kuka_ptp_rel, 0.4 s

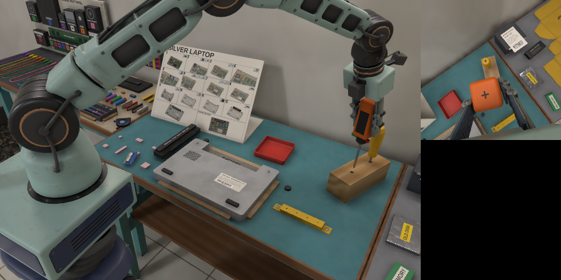R joints 44 53 1 61 7 47 -20, 585 -481 234, 31 -15 -94, -45 -89 -1, 41. Torso joints 445. Base. Camera -277 -503 709, 72 41 -56, 49 -87 -2

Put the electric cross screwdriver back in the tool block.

PTP_REL {A1 0.37, A2 1.72, A3 0.49, A4 2.23, A5 0.43, A6 -4.29, A7 -0.83}
GRIP(31.8)
